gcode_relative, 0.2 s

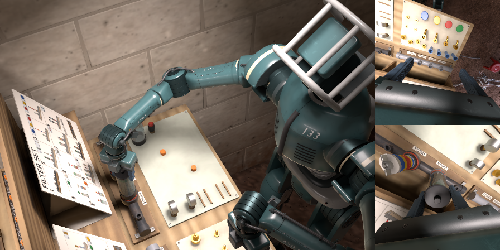R 556 -305 201, 0 0 -100, -64 76 0, 55. L 406 199 413, 0 0 -100, 0 100 0, 110. Base. Camera 721 586 1530, -27 -57 -78, -88 48 -5

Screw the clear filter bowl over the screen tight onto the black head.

T1 G91 G1 X0.0 Y0.0 Z0.0 A0.0 B0.0 C0.0 S52.5
